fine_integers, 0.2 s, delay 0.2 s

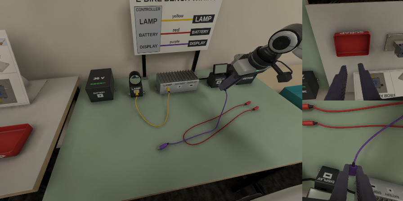R 499 -466 97, 40 1 -91, -5 100 0, 16. L 439 401 258, 42 0 -91, 0 100 0, 26. Base. Head -16 44. Camera 149 -23 451, 69 -20 -69, -28 -96 0
49875,-46601,9686,-632,27241,80,1598,43903,40114,25774,-67,27086,-27,2616,0,0,0,-2788,7669

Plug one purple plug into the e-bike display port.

54783,-53047,6239,1260,27171,-426,853,43926,40115,25756,-68,27094,-21,2616,19,2,2,-2808,7663
